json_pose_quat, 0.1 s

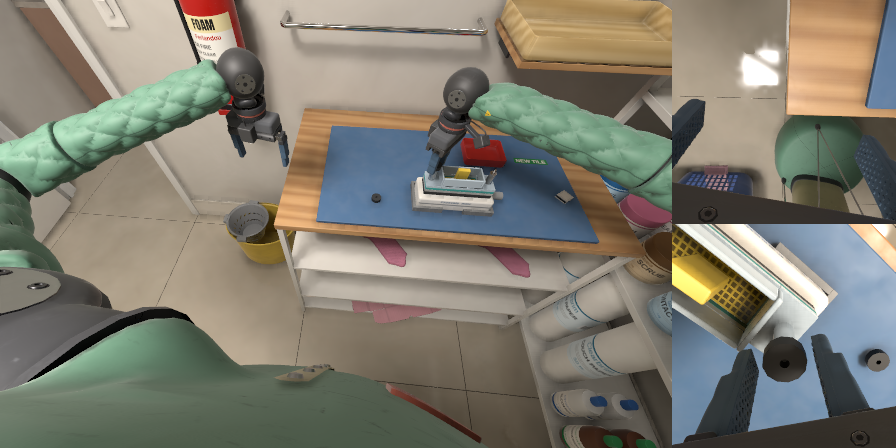R 755 -72 153, 0 0 -100, -90 44 0, 40. L 608 360 197, 0 0 -100, 0 -100 0, 110. Base. Camera 133 24 694, 54 16 -82, 29 -96 0
{"right": {"position": [0.755, -0.072, 0.153], "rotation": [0.002, 0.528, -0.849, -0.001], "gripper": 0.040}, "left": {"position": [0.608, 0.360, 0.197], "rotation": [0.001, 1.000, 0.000, -0.001], "gripper": 0.110}, "base": [0.000, 0.000, 0.000]}

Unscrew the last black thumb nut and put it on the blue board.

{"right": {"rotation": [0.002, 0.302, -0.953, -0.001]}}
